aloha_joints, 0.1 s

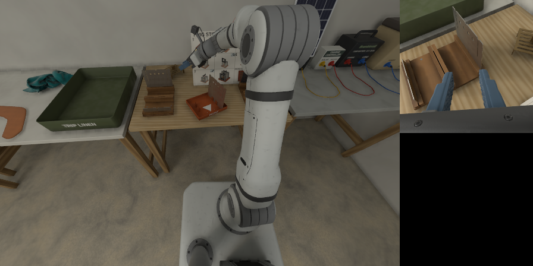R joints -7 24 91 61 54 83, 668 229 210, 29 75 -60, 94 -35 1, 34. Torso joints 343. Base. Camera -4 149 564, 58 0 -81, 0 -100 0
[-0.114, 0.413, 1.590, 1.073, 0.943, 1.457, 0.31, 0.343, 0.000, 0.000, 0.000]

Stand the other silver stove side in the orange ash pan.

[-0.181, 0.538, 1.351, 0.894, 1.061, 1.575, 0.31, 0.343, 0.000, 0.000, 0.000]
